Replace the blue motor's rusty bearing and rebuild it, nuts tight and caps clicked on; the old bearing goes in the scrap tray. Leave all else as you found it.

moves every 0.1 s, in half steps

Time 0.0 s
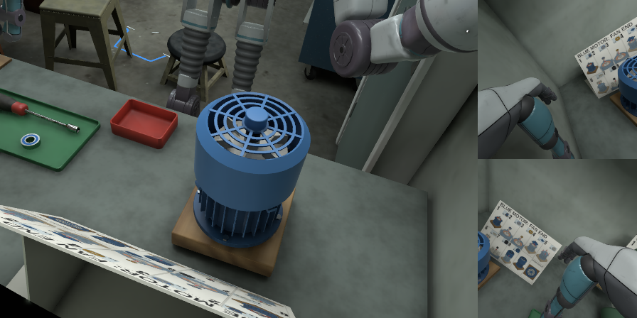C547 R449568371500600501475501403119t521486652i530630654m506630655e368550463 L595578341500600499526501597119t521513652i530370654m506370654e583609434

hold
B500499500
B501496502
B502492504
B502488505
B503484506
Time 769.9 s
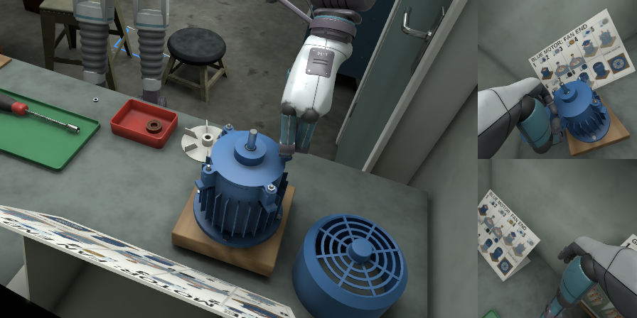C547 R408568360500600501496501400119t521486652i530630654m506630655e309550432 L536612362499600495514505599001t525457633i527425635m509447589e599538488

L500500500503440498500
L497500500506428498500m500499503
L497500500507414500500
L497500500507400500500
L497500500508390501500e451554412
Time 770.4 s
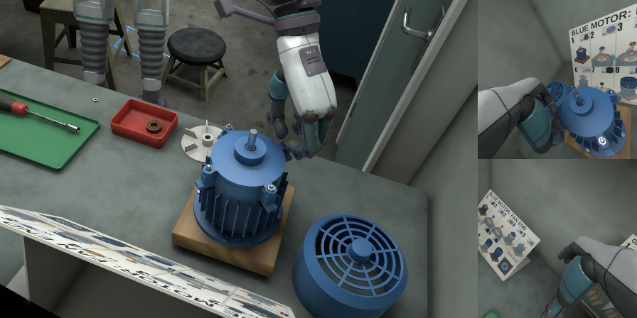C547 R408568360500600501496501400119t521486652i530630654m506630655e309550432 L536612362497600500440498580002t525458633i527425635m509446593e593546478

L497500500508390501500
L497502500508404501500
L497504500507422500500
L498506501504444499500
L497504502503466498500e475514469
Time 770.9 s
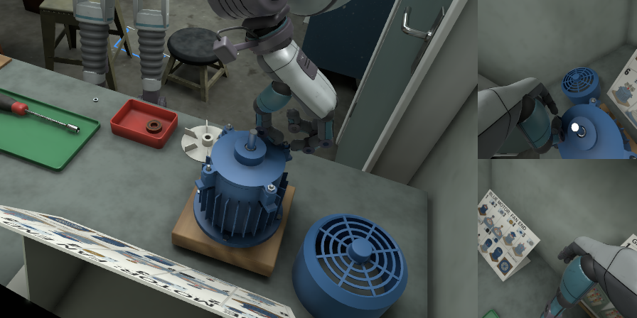C547 R408568360500600501496501400119t521486652i530630654m506630655e309550432 L535613362492600500402493519002t525458633i527425635m509446593e581558460

L498502501503484498500
hold
hold
hold
Lt499498501i500503500
Lt499496500i500505500
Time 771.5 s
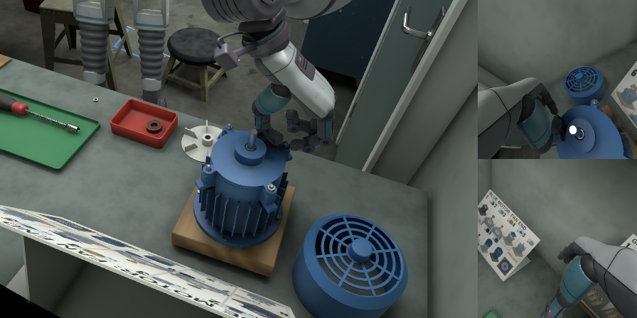C547 R408568360500600501496501400119t521486652i530630654m506630655e309550432 L535613362493600501401493515001t525457633i527426635m509446593e580558458

Lt500496500
Lt500496500i500501500
Lt500497500i500500499
Lt500501500i500501499
Lt501499499i501505498m500500499
Lt501496497i501508497m500501496
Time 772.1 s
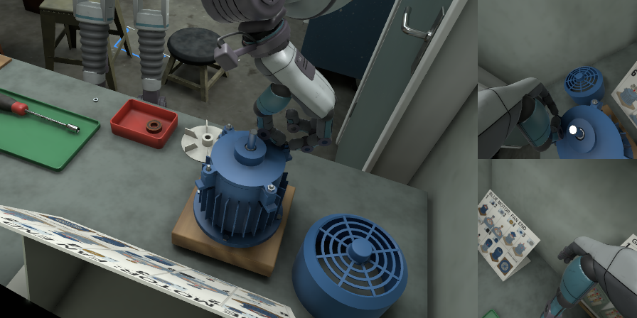C547 R408568360500600501496501400119t521486652i530630654m506630655e309550432 L535613362493600501401493515000t524453633i527428636m509446593e580558458

Lt501493497i502509496
Lm500500496
Lt501492496m500500496
Li501509495m500500496
L499502498500504500500m500500496
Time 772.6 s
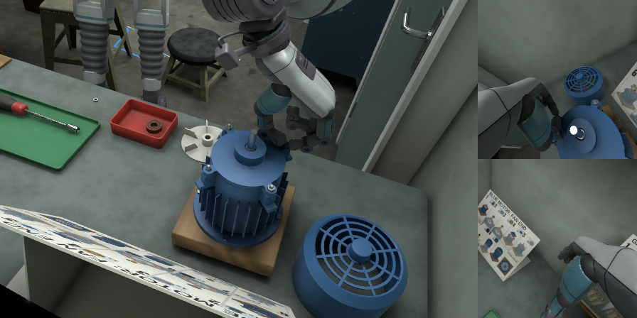C547 R408568360500600501496501400119t521486652i530630654m506630655e309550432 L535613362493600501401493515000t525453633i527429636m509446586e580558458

L500502500500510500500m500500496
L500502500499530498500
L500502500498564497500m500500496
L502502499496594495500
L503502500494610495500e561442584
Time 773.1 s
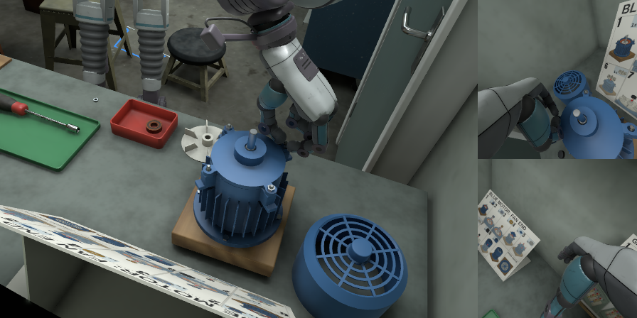C547 R408568360500600501496501400119t521486652i530630654m506630655e309550432 L535613362497600503418496556000t524454633i527429636m509446580e587553467

L503502500492614496500m500498498
L503502500492608499500
L503500500491598501500
L503500500492582503500
L503502500492566503500e516466533
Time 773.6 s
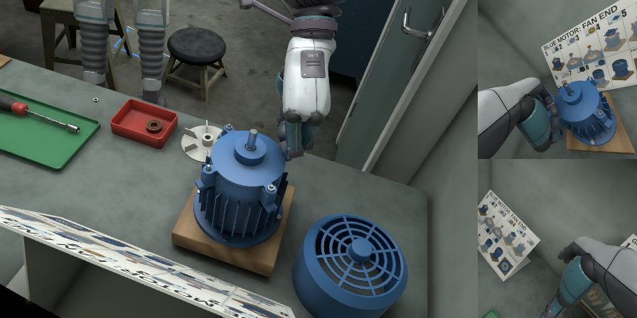C547 R408568360500600501496501400119t521486652i530630654m506630655e309551432 L536613362501600497497503600000t524454633i527429636m509444578e597541485

L503502500494560502500
L504502499495558504500
L504502499497554502500
L504502499497552502500
L504500499498552504500
